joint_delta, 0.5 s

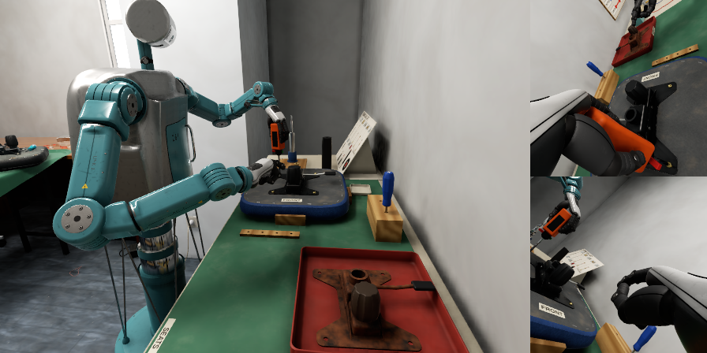R joints 2 44 -7 123 84 -32 -40, 457 -175 187, 45 49 -74, 50 55 67, 0, tips 33 78 94, 29 110 121, 5 40 64. L joints 43 56 -22 116 80 -79 -16, 462 256 232, 4 0 -100, -58 82 -2, 35, tips 24 -22 124, 19 -73 125, 4 -70 124. Torso joints 300. Base. Camera 478 -994 492, -6 95 -32, 100 5 -5

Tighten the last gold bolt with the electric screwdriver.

R501500499499500500500500t500500500i500500500m500500500 L486506503531455513584486t482470489i502524493m501501499 B500500500
